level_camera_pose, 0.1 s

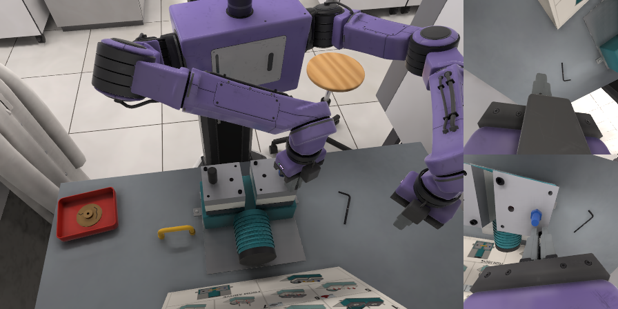R 137 641 376, 0 100 0, 87 0 50, 8. L 352 626 275, 0 100 0, -72 0 70, 0. Base. Camera 807, -1 81 58, 100 1 0
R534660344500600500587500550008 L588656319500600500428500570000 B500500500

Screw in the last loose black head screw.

R534660344500600500599500513000
